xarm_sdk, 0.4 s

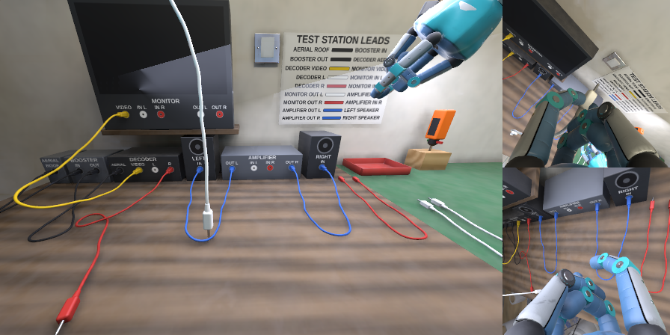R 492 -227 1083, 48 45 -76, -55 -52 -66, 0, tips 0 18 96, 15 0 123, 0 -16 68, -15 0 123. L 482 60 1447, 78 4 -62, 62 3 78, 0, tips 0 -17 96, 10 0 122, 0 16 68, -10 0 122. Base. Head 0 20. Camera 170 0 1059, 94 0 -35, 0 -100 0
right.set_servo_cartesian([492.4, -227.5, 1083.4, -139.0, 0.1, -46.6])
right.set_gripper_position(0)
right.move_thumb(0.0, 17.6, 96.3)
right.move_index(15.4, 0.0, 123.1)
right.move_middle(0.0, -16.4, 68.2)
right.move_ring(-15.1, 0.0, 123.1)
left.set_servo_cartesian([482.2, 60.2, 1446.6, 128.3, 0.0, 92.9])
left.set_gripper_position(0)
left.move_thumb(0.0, -17.4, 95.8)
left.move_index(10.1, 0.0, 121.5)
left.move_middle(0.0, 16.3, 68.2)
left.move_ring(-9.8, 0.0, 121.5)
base.move(0.0, 0.0, 0.0)
head.move(0.1, 20.1)

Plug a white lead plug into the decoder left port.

right.set_servo_cartesian([492.5, -227.4, 1083.3, -139.0, 0.1, -46.6])
right.move_thumb(0.0, 23.7, 85.3)
right.move_index(15.3, 0.0, 123.1)
right.move_middle(0.0, -17.2, 77.6)
right.move_ring(-15.0, 0.0, 123.1)
left.set_servo_cartesian([482.1, 60.3, 1446.6, 128.4, 0.0, 92.9])
left.move_thumb(0.0, -23.2, 85.0)
left.move_index(-7.1, 0.0, 111.0)
left.move_middle(0.0, 16.7, 77.2)
left.move_ring(7.0, 0.0, 110.8)
base.move(0.1, 0.0, 0.0)
